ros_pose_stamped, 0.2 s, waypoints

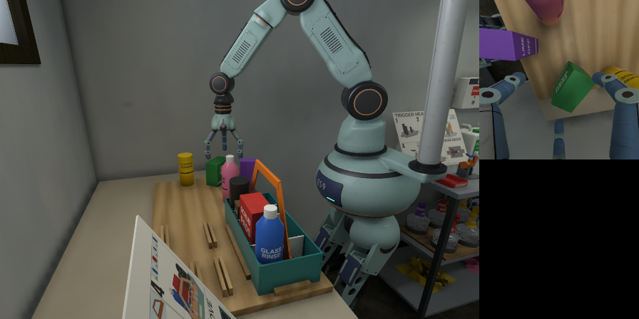R 399 -206 146, 0 0 -100, 72 -70 0, 116, tips 0 -66 147, 57 33 147, -57 33 147. Base. Camera 616 726 455, -27 -90 -33, -96 29 0
pose: {position: {x: 0.3989, y: -0.2061, z: 0.1461}, orientation: {x: -0.921, y: -0.390, z: 0.001, w: 0.002}}
gripper: {position: 0.1157}
thumb: {thumb_x: 0.0000, thumb_y: -0.0660, thumb_z: 0.1468}
index: {index_x: 0.0568, index_y: 0.0329, index_z: 0.1469}
middle: {middle_x: -0.0571, middle_y: 0.0329, middle_z: 0.1467}
base: {forward: 0.0000, left: 0.0000, turn_left: 0.000}

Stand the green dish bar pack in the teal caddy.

pose: {position: {x: 0.3989, y: -0.2061, z: 0.1381}, orientation: {x: -0.921, y: -0.390, z: 0.001, w: 0.002}}
gripper: {position: 0.1161}
thumb: {thumb_x: 0.0000, thumb_y: -0.0661, thumb_z: 0.1468}
index: {index_x: 0.0571, index_y: 0.0331, index_z: 0.1469}
middle: {middle_x: -0.0571, middle_y: 0.0335, middle_z: 0.1466}
base: {forward: 0.0002, left: 0.0001, turn_left: 0.000}
